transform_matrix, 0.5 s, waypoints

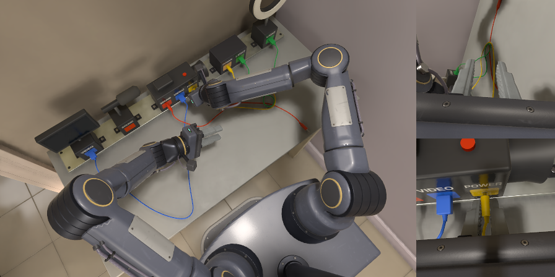R 631 -121 59, 63 0 -77, 0 -100 0, 11. L 424 -69 132, -12 -94 -32, -25 34 -90, 29. Base. Camera 155 119 954, 31 -17 -94, -57 -82 -4
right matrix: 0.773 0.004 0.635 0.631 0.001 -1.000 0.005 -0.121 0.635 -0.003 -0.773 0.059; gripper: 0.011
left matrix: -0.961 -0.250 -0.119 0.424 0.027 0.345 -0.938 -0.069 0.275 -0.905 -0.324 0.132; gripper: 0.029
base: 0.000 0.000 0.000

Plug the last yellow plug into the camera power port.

right matrix: 0.770 0.012 0.638 0.644 0.010 -1.000 0.006 -0.122 0.638 0.002 -0.770 0.059; gripper: 0.000
left matrix: -0.958 -0.259 -0.120 0.424 0.024 0.345 -0.938 -0.069 0.284 -0.902 -0.325 0.132
